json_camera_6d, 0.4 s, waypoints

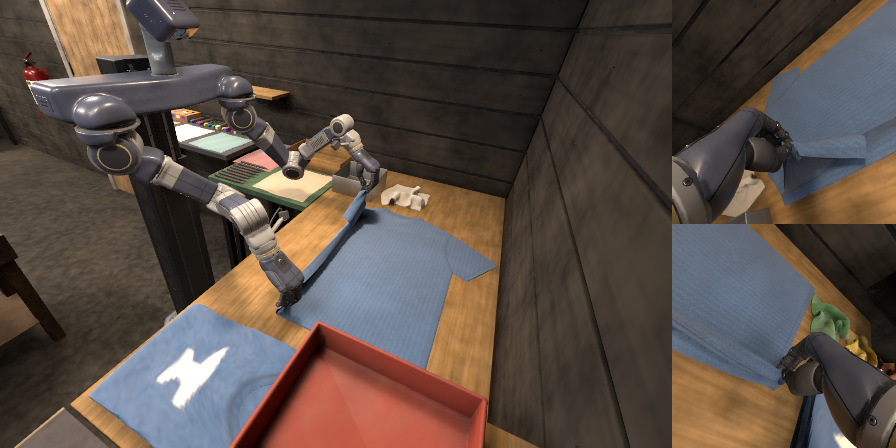R -130 185 797, -19 77 61, 87 43 -26, 0, tips 10 54 118, 19 56 126, 4 60 128, -12 50 122, -28 52 109. L 110 -132 1122, -3 84 54, -89 -27 37, 0, tips 19 -50 120, 23 -59 126, 4 -51 124, -12 -49 122, -27 -51 109. Base. Camera 1469, 5 -83 -55
{"right": {"position": [-0.130, 0.185, 0.797], "rotation": [0.460, -0.477, 0.749, 0.867, 0.426, -0.261], "gripper": 0.000, "thumb": [0.010, 0.054, 0.118], "index": [0.019, 0.056, 0.126], "middle": [0.004, 0.060, 0.128], "ring": [-0.012, 0.050, 0.122], "little": [-0.028, 0.052, 0.109]}, "left": {"position": [0.110, -0.132, 1.122], "rotation": [-0.461, 0.472, -0.751, -0.887, -0.271, 0.374], "gripper": 0.000, "thumb": [0.019, -0.050, 0.120], "index": [0.023, -0.059, 0.126], "middle": [0.004, -0.051, 0.124], "ring": [-0.012, -0.049, 0.122], "little": [-0.027, -0.051, 0.109]}, "base": [0.000, 0.000, 0.000]}

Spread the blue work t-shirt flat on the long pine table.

{"right": {"position": [-0.109, 0.193, 0.789], "rotation": [0.459, -0.475, 0.751, 0.857, 0.460, -0.232], "gripper": 0.001, "thumb": [0.019, 0.074, 0.106], "index": [0.019, 0.035, 0.116], "middle": [0.004, 0.045, 0.120], "ring": [-0.012, 0.050, 0.122], "little": [-0.027, 0.052, 0.109]}, "left": {"position": [0.168, -0.105, 1.105], "rotation": [-0.461, 0.473, -0.751, -0.887, -0.271, 0.373], "gripper": 0.000, "thumb": [0.020, -0.073, 0.106], "index": [0.019, -0.034, 0.115], "middle": [0.005, -0.044, 0.120], "ring": [-0.012, -0.048, 0.122], "little": [-0.027, -0.051, 0.109]}, "base": [0.000, 0.000, 0.000]}
